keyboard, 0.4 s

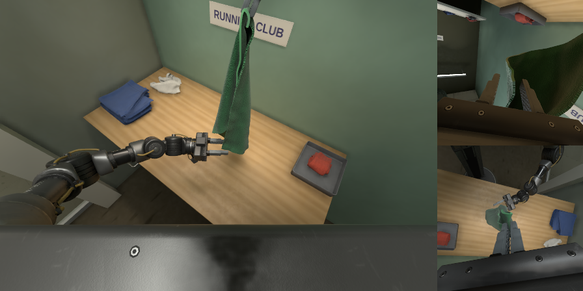R 58 111 380, -34 93 -17, -93 -30 22, 4. L 27 542 340, 100 0 -4, 4 0 100, 40. Base. Head 0 57. Camera 1623, 0 84 54, 100 0 0

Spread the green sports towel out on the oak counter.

R> x3 L> r1 x14
